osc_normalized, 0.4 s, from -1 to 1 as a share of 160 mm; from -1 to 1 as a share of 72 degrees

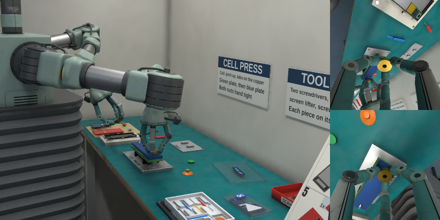R 395 -258 869, 0 0 -100, -99 16 0, 23, tips 0 -20 146, 17 10 146, -17 10 146. L 379 -18 926, 44 -30 -85, 66 75 8, 24, tips 0 19 146, 18 -10 145, -17 -9 145. Base. Camera -292 -1361 1290, 54 82 -22, 84 -55 1

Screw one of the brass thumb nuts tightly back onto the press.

[-0.001, -0.003, -0.001, 0.000, 0.002, -0.669, 0.88, 0.000, 0.000, 0.000, 0.000, 0.000, 0.000, 0.000, 0.000, 0.000, 0.000, 0.000, 0.000, 0.000, 0.000, 0.000, 0.87, 0.000, 0.000, 0.000, 0.000, 0.000, 0.000, 0.000, 0.000, 0.000, 0.000, 0.000, 0.000]
